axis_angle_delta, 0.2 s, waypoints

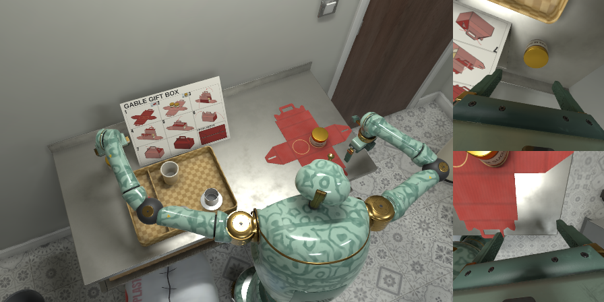R 436 -309 96, 0 -1 -100, 49 -87 0, 110. L 525 692 156, 40 12 -91, -34 94 -2, 104. Base. Camera -363 375 1561, 51 -8 -86, -12 -99 2

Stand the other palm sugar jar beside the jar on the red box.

right position: 0.0 0.0 0.0
left position: 0.1 1.3 -4.0; rotation: 0.20 0.12 0.97 3.3
base: 0.0 0.0 0.0
